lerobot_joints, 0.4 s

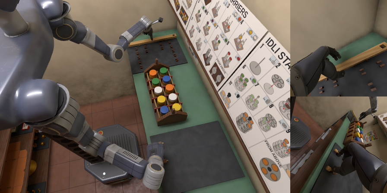R joints 24 5 17 92 37 -109 -126, 355 -288 67, 25 -1 -97, 2 100 0, 23, tips 15 20 124, 15 73 125, 6 44 74, -10 40 66, -21 39 60. L joints 17 39 31 52 -44 -56 62, 533 563 71, 20 0 -98, 0 -100 0, 45, tips 15 -17 124, 24 -77 125, 6 -77 125, -10 -41 66, -22 -39 59. Torso joints 754. Base. Camera 308 -485 944, 6 52 -85, 97 -22 -6
{"right_j1.pos": 23.8, "right_j2.pos": 5.1, "right_j3.pos": 16.9, "right_j4.pos": 92.4, "right_j5.pos": 37.3, "right_j6.pos": -108.9, "right_j7.pos": -125.7, "right_grip.pos": 24, "right_thumb_x.pos": 14.9, "right_thumb_y.pos": 20.4, "right_thumb_z.pos": 124.4, "right_index_x.pos": 15.1, "right_index_y.pos": 73.3, "right_index_z.pos": 125.3, "right_middle_x.pos": 6.0, "right_middle_y.pos": 43.7, "right_middle_z.pos": 74.5, "right_ring_x.pos": -10.0, "right_ring_y.pos": 40.2, "right_ring_z.pos": 66.1, "right_little_x.pos": -20.9, "right_little_y.pos": 39.1, "right_little_z.pos": 59.7, "left_j1.pos": 16.6, "left_j2.pos": 38.6, "left_j3.pos": 30.6, "left_j4.pos": 52.3, "left_j5.pos": -43.5, "left_j6.pos": -56.3, "left_j7.pos": 61.6, "left_grip.pos": 47, "left_thumb_x.pos": 14.7, "left_thumb_y.pos": -16.9, "left_thumb_z.pos": 123.8, "left_index_x.pos": 23.6, "left_index_y.pos": -76.8, "left_index_z.pos": 125.1, "left_middle_x.pos": 6.3, "left_middle_y.pos": -77.3, "left_middle_z.pos": 125.1, "left_ring_x.pos": -10.0, "left_ring_y.pos": -40.6, "left_ring_z.pos": 66.4, "left_little_x.pos": -21.7, "left_little_y.pos": -39.5, "left_little_z.pos": 59.5, "t1.pos": 753.7, "forward.pos": 0.0, "left.pos": 0.0, "turn_left.pos": 0.0}

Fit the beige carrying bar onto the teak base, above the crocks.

{"right_j1.pos": 23.9, "right_j2.pos": 5.1, "right_j3.pos": 16.9, "right_j4.pos": 92.4, "right_j5.pos": 37.3, "right_j6.pos": -109.0, "right_j7.pos": -125.7, "right_grip.pos": 24, "right_thumb_x.pos": 15.1, "right_thumb_y.pos": 20.2, "right_thumb_z.pos": 124.5, "right_index_x.pos": 14.4, "right_index_y.pos": 73.0, "right_index_z.pos": 125.3, "right_middle_x.pos": 5.9, "right_middle_y.pos": 43.7, "right_middle_z.pos": 74.6, "right_ring_x.pos": -10.1, "right_ring_y.pos": 40.2, "right_ring_z.pos": 66.2, "right_little_x.pos": -20.4, "right_little_y.pos": 38.8, "right_little_z.pos": 59.6, "left_j1.pos": 18.0, "left_j2.pos": 38.5, "left_j3.pos": 30.3, "left_j4.pos": 47.7, "left_j5.pos": -44.4, "left_j6.pos": -52.0, "left_j7.pos": 63.8, "left_grip.pos": 40, "left_thumb_x.pos": 15.2, "left_thumb_y.pos": -21.0, "left_thumb_z.pos": 123.8, "left_index_x.pos": 23.6, "left_index_y.pos": -74.2, "left_index_z.pos": 125.0, "left_middle_x.pos": 6.3, "left_middle_y.pos": -74.8, "left_middle_z.pos": 125.1, "left_ring_x.pos": -10.0, "left_ring_y.pos": -40.6, "left_ring_z.pos": 65.4, "left_little_x.pos": -21.5, "left_little_y.pos": -39.5, "left_little_z.pos": 59.5, "t1.pos": 753.7, "forward.pos": 0.1, "left.pos": 0.0, "turn_left.pos": 0.0}
